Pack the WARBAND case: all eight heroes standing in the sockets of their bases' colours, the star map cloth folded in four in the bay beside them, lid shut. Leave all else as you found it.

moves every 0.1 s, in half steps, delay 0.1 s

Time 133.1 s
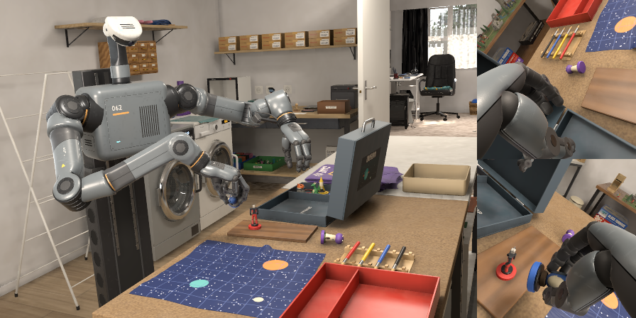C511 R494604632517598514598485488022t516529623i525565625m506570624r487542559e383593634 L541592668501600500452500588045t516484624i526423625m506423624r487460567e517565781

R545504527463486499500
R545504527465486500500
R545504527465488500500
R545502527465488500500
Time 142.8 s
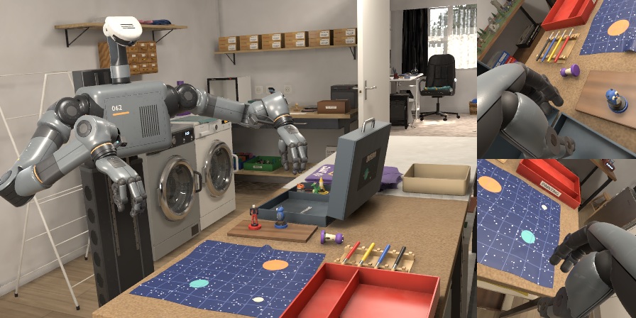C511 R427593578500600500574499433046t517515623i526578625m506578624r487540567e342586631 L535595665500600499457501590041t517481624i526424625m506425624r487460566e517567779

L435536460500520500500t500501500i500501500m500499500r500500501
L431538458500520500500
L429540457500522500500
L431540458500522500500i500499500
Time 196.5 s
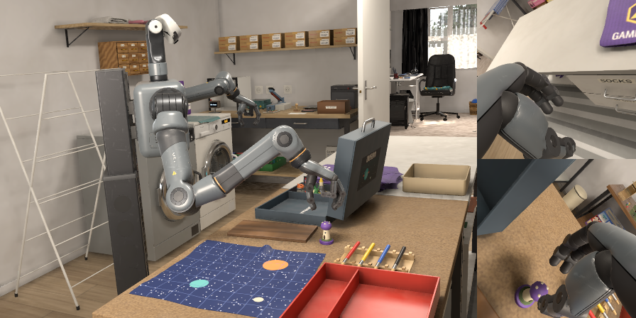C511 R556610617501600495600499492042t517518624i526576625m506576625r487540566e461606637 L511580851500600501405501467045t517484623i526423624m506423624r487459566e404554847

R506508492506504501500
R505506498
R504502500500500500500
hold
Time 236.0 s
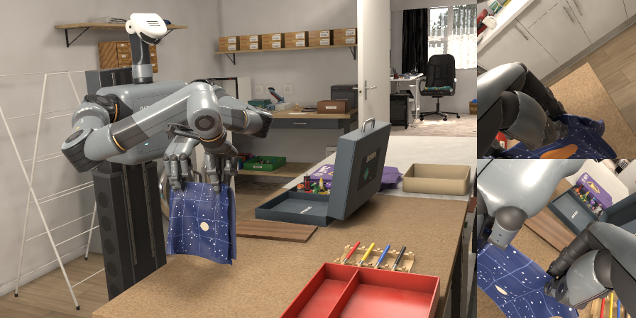C511 R485581573500600500536500593000t517537623i524552625m506549623r486543556e407554587 L457582583500600500536500593000t515464624i524448625m506448625r486457556e518559684

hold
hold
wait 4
B498500505
B494500516
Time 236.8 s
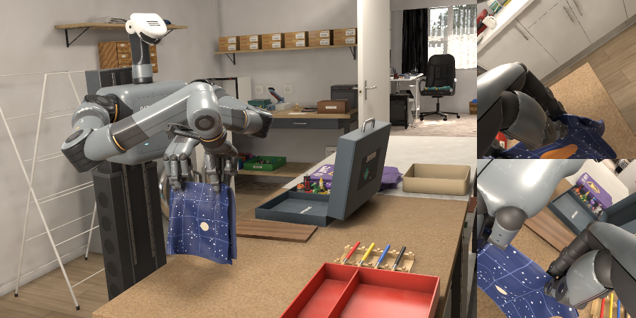C511 R485581573500600500536500593000t517537623i524552625m506549623r486543556e407554587 L457582583500600500536500593000t515464624i524448625m506448625r486457556e517559684

B488500531
L504498506 B483499546
R506498507 L505498509 B479499558
B475498565
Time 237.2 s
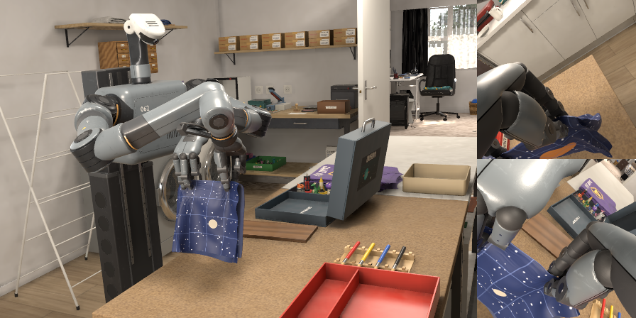C511 R495581585500600500526500596000t517537623i524552625m506549623r486543556e418554591 L466582591500600500526499596000t515464624i524448625m506448625r486457556e515559701

R505502504 L504500506 B473498570
B472498572
B472498571
B473498568
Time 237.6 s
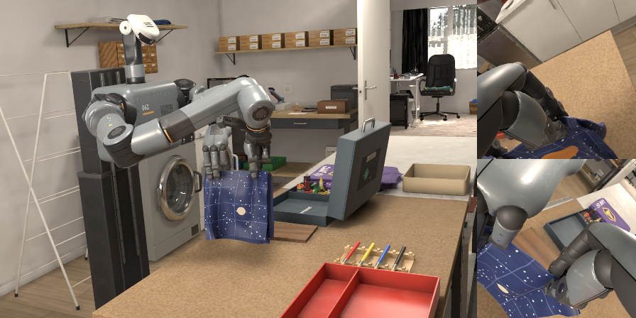C511 R511581612499600500505500600000t517537623i524552625m506549623r486543556e435554601 L481581612500600500505500600000t515464624i524448625m506448625r486457556e506559730

B476498562
B480499552
B484499540
R501502498 L498504499 B489499528
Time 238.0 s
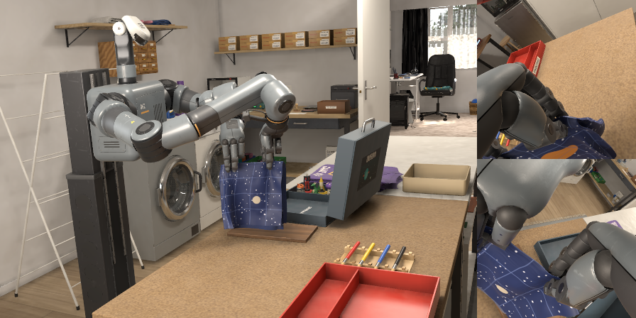C511 R520581637500600500487500599000t517537623i524552625m506549623r486543556e446554611 L491581631500600500487500599000t515464624i524448625m506448625r486457556e494559750

B494500514
R501502498 L498502499
L500502500
R503504499 Li499518492
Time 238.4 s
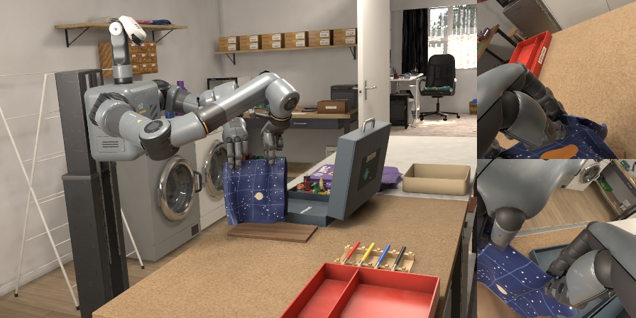C511 R521581642500600500483500598000t517537623i524552625m506549623r486543556e447554613 L491581635500600500483500599000t515464624i524448625m506448625r486457556e492559753

hold
hold
hold
hold
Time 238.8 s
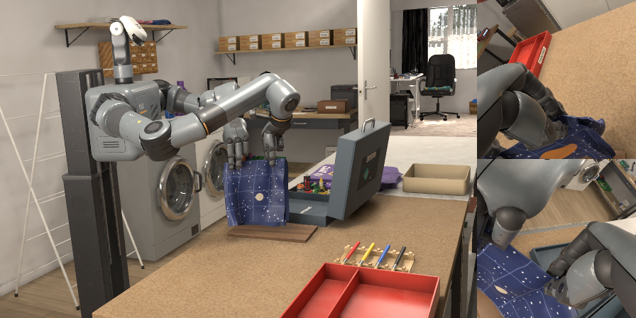C511 R521581641500600500483500599000t517537623i524552625m506549623r486543556e447554613 L492581635500600500483500599000t515464624i524449625m506448625r486457556e492559753

hold
R499502502 L500502504500500500500 B500500500
hold
R501500503
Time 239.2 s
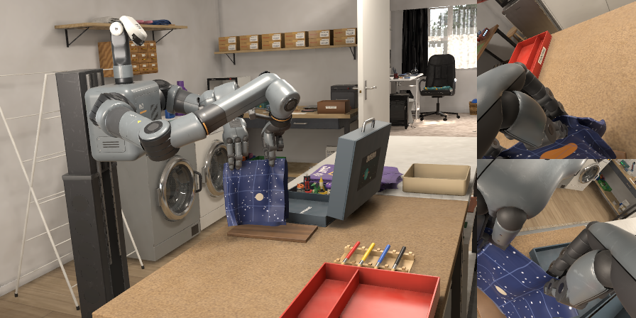C511 R521581641500600500483500599000t517537623i524552625m506549623r486543556e447554612 L492582635501600501483500599000t515464624i524449625m506448625r486457556e492559753

R506504501500506500500 L505504509498506499500
R510508498499512497500 L511508514499514497500
R516514494498520495500 L520514520499522497500
R519516491498528495500 L526518525499528497500
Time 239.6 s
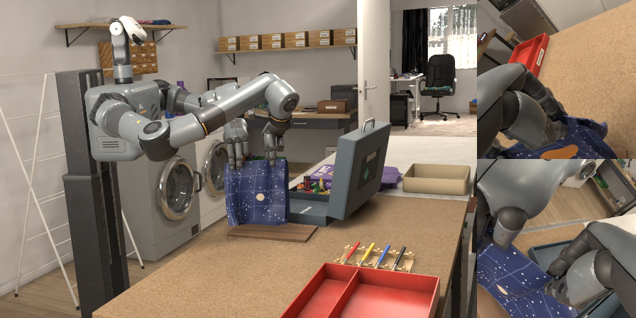C511 R522582641501600500489500599000t517537623i524552625m506549623r486543556e445555612 L493582637502600500491500600000t515464624i524449625m506448625r486457556e493560755

R522518490498534495500 L531520529497534497500
R521520492498536495500 L532520532498536495500
R522522495499536493500 L530522531498536495500
R522522495499536493500 L530524531500536496500
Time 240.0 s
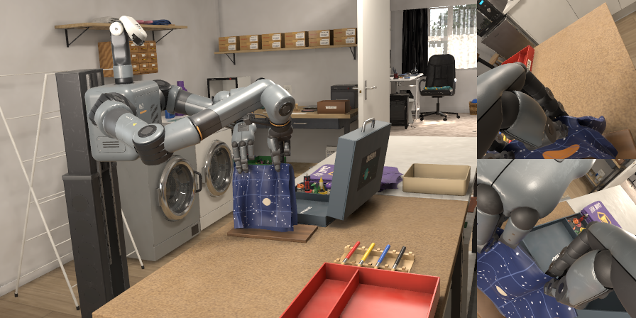C511 R528586638505600498518501598000t517537623i524552625m506549623r486543556e441557609 L500587643506600498519501598000t515464624i524449625m506448625r486457556e493561760

R520522496499536493500 L528524530500536496500
R520524500499536493500 L525526531498536495500
R526534505499530493500 L531534538498528495500
R535546514497520492500 L536544547501518494500
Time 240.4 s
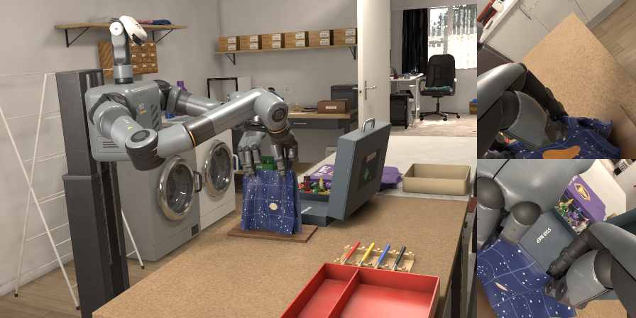C511 R532590637509600496541500591000t517537623i524552625m506548623r486543556e437561608 L506592648509599495541501591000t515464624i524449625m506448625r486457556e493563763

R542560528497510492500 L539556555501510494500m500517490
R545568540 L538566561502502495500
R543572550498500495500 L536568567503498493500
R543566557497500492500e511526520 L533566568503498493500
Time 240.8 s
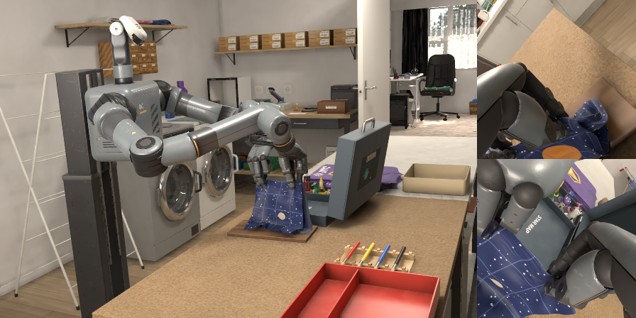C511 R540603645512599495547499588000t518537623i524553626m506548623r486543556e442567613 L515604659514599495546498589000t515464624i524449625m506447626r486457556e492568772

R541558560497500492500e512522521 L532560569503500493500
R543548561497500492500 L533552572505498494500
R546540564499500493500 L535544573507498494500e501496512
R546534564501498494500 L535536573509498495500
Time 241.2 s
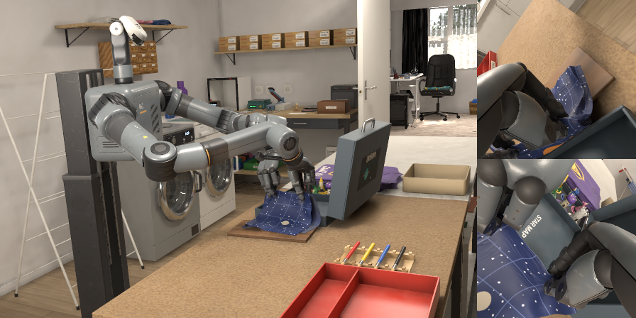C511 R548614659517598494547498588000t518537623i524553626m506548623r486543556e449572622 L523615673520598497546493589000t515464624i524449625m506447626r486457556e491570782

R546528563501498494500 L536528576509496495500
R546524563501500494500 L536524576509496495500
R547520561501500494500 L535524573509498495500
R544522557500498496500 L532524569509498495500
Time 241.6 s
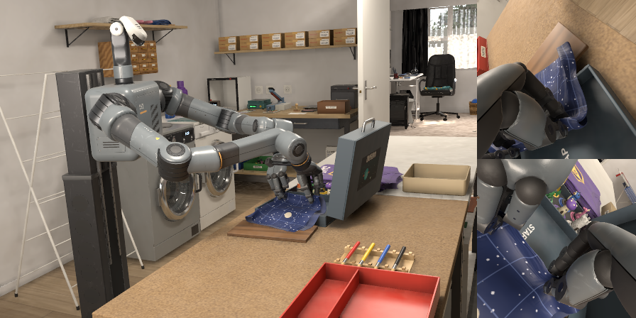C511 R557619674520598496546494589000t518537623i524553626m506548623r486543556e457573633 L532621688524597503544486589000t515464624i524449625m506447626r486457556e490570790

R541522551 L530524564
R538522543499500497500 L526524558504498500500
R535522540 L524524555
R533522539499500497500 L524524553503498499500
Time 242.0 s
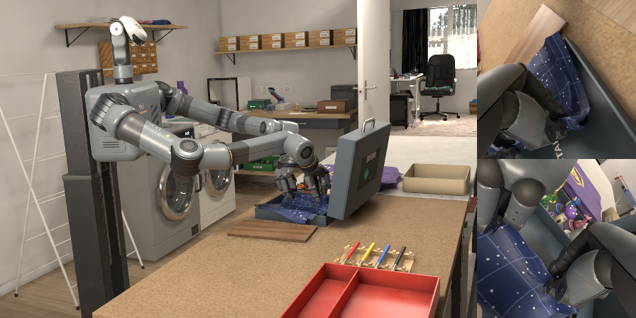C511 R564623686521598497545493589000t518537623i524553626m506548623r486543556e463573645 L539625700527596506543483588000t514463624i524449625m506447626r486457556e489570795

R536522538 L524524553
R536524538499500497500m500487493 L523524552
R532522532 L519524546504498502500
R527518523 L514520537
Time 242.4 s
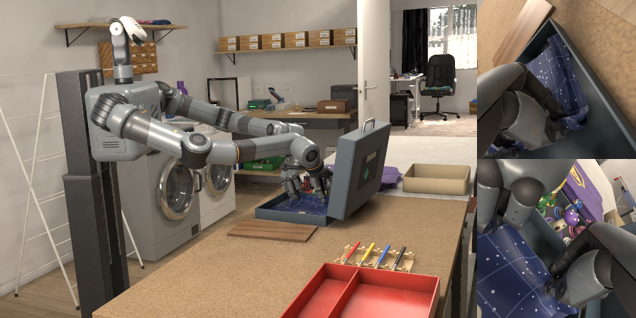C511 R570628696521598497545493589000t518537623i524553626m506548623r486543556e468570658 L545629710528596506543482589000t514463624i524449625m506447626r486457556e488570798

R519512511 L506512525
hold
hold
hold
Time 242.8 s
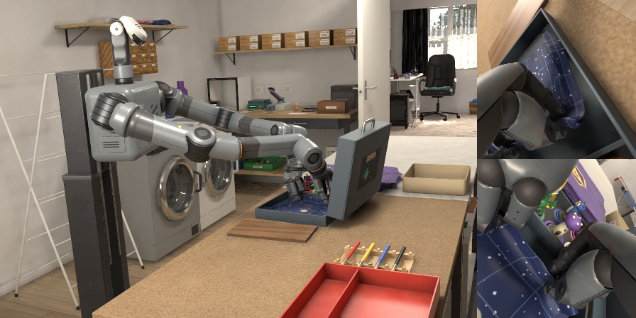C511 R572629699522598497545492589000t518537623i524553626m506548623r486543556e469568663 L547630713528596507543481588000t514463624i524449625m506447626r486457556e487570798

R511502494 L498504510
R512498497500500500500t502524489i499487494m500494495r500499502 L500502511t506475489i499510495m500511492r500501502
Rt499504497i500503499m500509500r500498506 L498502510t504495497i501495500m500497497r500502506
Rt498488500i501510499m500515500r500499507 Lt503511500i502483500m500485499r500502506
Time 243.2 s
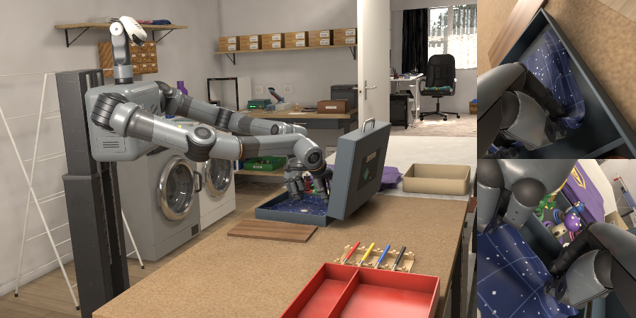C511 R572628699522598498545492589000t519538623i524555626m506550623r487542558e470567663 L547630713528596507543481588000t514462623i524447625m506444625r487458558e487570799

Rt498484501i501515500m500521502r500500507 Lt503515500i502483500m500485499r500501505
R505500498t498482501i502516499m500517501r500499505 L499498502t502517501i502484499m500486500r500500506
R504484502t500492501i501509500m500509501 L500480500t500508501i501493500m500494500
R502466501t500498500m500502500r500499502 L499462497t500502500i500498500m500499500r500500503
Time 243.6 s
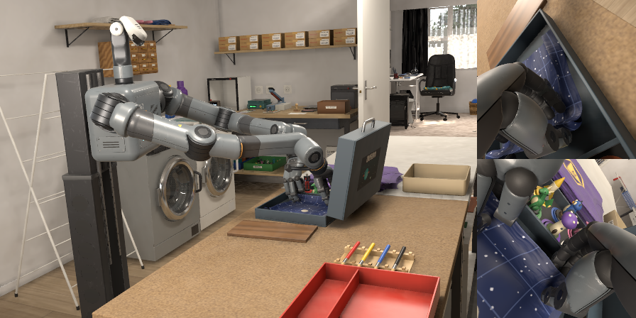C511 R573628698522598497545492589030t517523623i526570625m506570624r487541566e470567662 L547629714527596508542481588030t517477623i526430624m506429624r487460565e487570800

R497448497t500501500 L496446494e519470482
R494434489i500499500e485496421 L492434490
R492420483t500501500e484488418 L488420488
R491412481500502500500e483484420 L483418490499496502500
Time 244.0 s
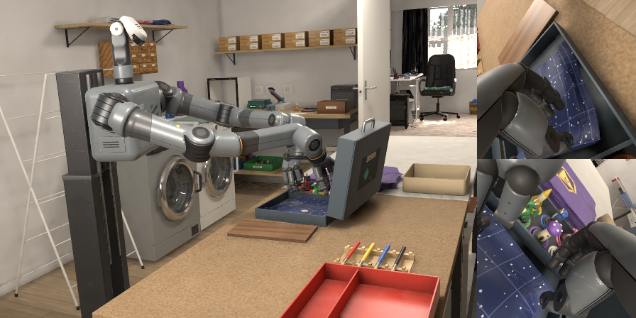C511 R571612695522597497545492589031t517523623i526570625m506570624r487540567e469565652 L545613711527596508542480588031t517477623i526430625m506430624r487459567e489563801

R495414482505512498500 L485442509497484503500
R500420489511524496500t500502500i500497500m500497500 L491472529495472502500
R510428493513530495500t500503500m500499500 L495492544492466503500
R514430498512532492500t501512497i499494498m500495498r500500498 L495496550491464505500
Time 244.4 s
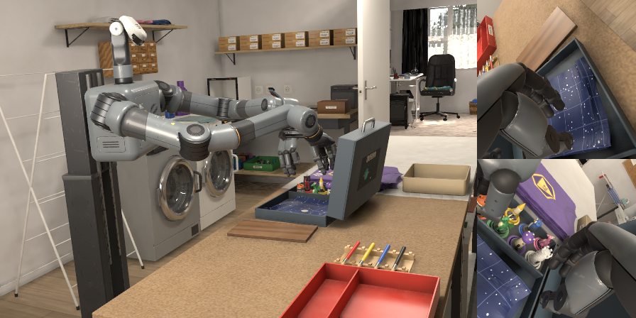C511 R570595692524597499555487582028t517524624i526569625m506569624r487540567e467563643 L542605714525596510529483594031t517477623i526430625m506430624r487459567e486561809

R515434496512532492500t500501500i500499500m500499500r500500499 L496498553494464504500
R515440496515532491500t500508498i500495499m500495499r500500498 L497498551494464504500
R518444495515532491500t499496501i500502501m500500501r500500501 L499498550494464504500
R520448496514532493500 L499496550494466504500
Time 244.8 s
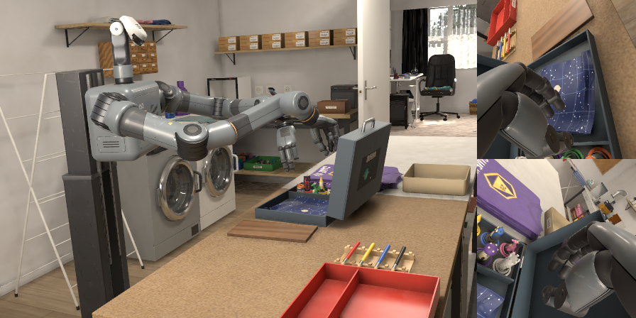C511 R573579690531595503574474562017t517531622i525564624m506565624r487540565e466562641 L541603726519598511499489599031t517477623i526430625m506430624r487459567e479560820

R521450496514532493500m500502501 L501496551494466504500
R521454496512534492500 L501496551494464504500
R521458496512534492500 L501494551494464504500
R523460497515532491500 L502494549494466504500
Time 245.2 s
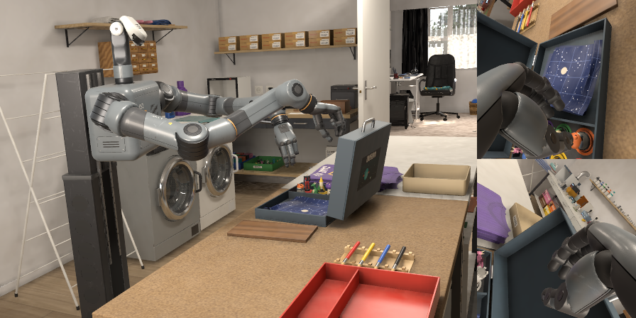C511 R577569689536593504584466542023t516527623i525567625m506567625r487540566e467562643 L541601736515598511476493597031t517477623i526430625m506430624r487459567e472558829

R524464495515532491500 L505494548492466503500
R527466494512532492500 L505494548494466504500
R528470497512532492500 L505494548494464504500
R528472495513532491500 L505494548494464504500
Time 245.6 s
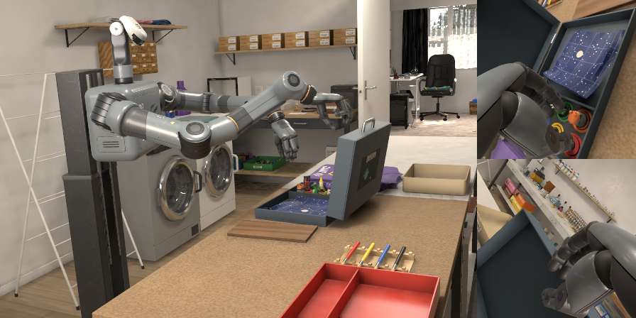C511 R582560687542591504589458517023t516527623i525567625m506567625r487540566e469561648 L541599745510599509451497587031t517477623i526430625m506430624r487459567e465554835

R528474495513532491500 L505494548494466504500
R528476495512534492500 L506492549494466504500
R531478494512534492500 L507492547494466504500
R532480497513532491500 L507492547494466504500
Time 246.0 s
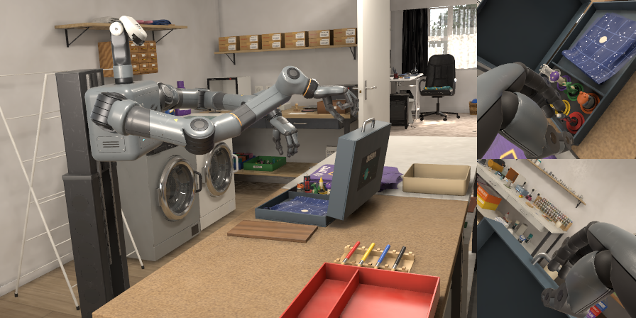C511 R589553685549587502587452487023t516527623i525567625m506567625r487540566e472558655 L542596756504600506427499569031t517477623i526430625m506430624r487459567e459550839

R533484495514532493500 L507492547494464504500
R533484495514530493500 L506494545494464504500
R530486496512526492500 L508494541494470504500
R527490499510522493500 L506494536494476504500
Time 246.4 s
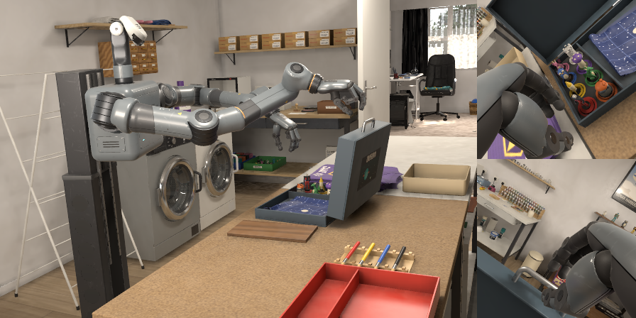C511 R594549684553585500579450465023t516527623i525567625m506567625r487540566e474553664 L544594764502600502413500550031t517477623i526430625m506430624r487459567e455547842

R520494500506516496500 L505498524497482503500
R514498504503508499500 L502502516499490502500
R510502502500504500500
R507504503
